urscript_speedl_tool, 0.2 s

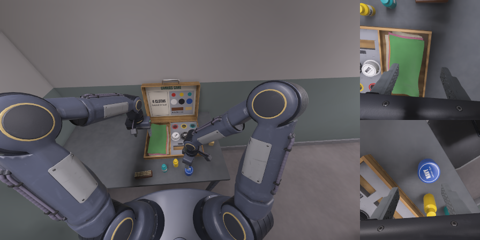R 57 661 273, 0 100 0, -45 0 -89, 69. L -202 548 376, -1 100 1, -100 -1 -5, 69. Base. Head -3 49. Camera 781, 0 75 66, 100 0 0

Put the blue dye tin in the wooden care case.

speedl(in_tool([0.023, 0.060, 0.071, 0.00, 0.00, 0.00]), a=5) # right
rq_move(94) # right
speedl(in_tool([0.000, 0.000, 0.000, 0.00, 0.00, 0.00]), a=5) # left
rq_move(96) # left
set_base([0.000, 0.000, 0.00])
set_head([0.00, 0.00])
